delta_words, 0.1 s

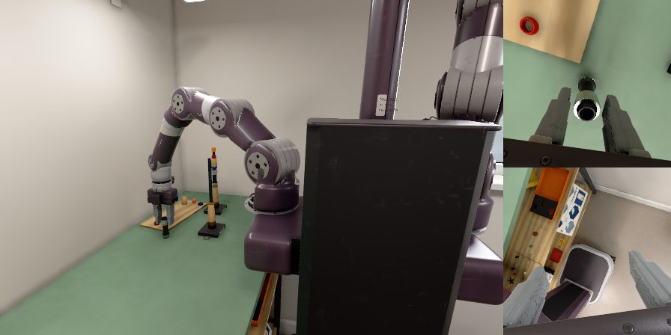R 472 216 738, -30 90 32, 93 20 31, 94. L -319 436 898, 0 100 -1, 97 0 -25, 39. Base. Camera 504, 0 25 97, 100 0 0

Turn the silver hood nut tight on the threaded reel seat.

R right 0 tipaway 0 L right 0 ccw 28 B500500500
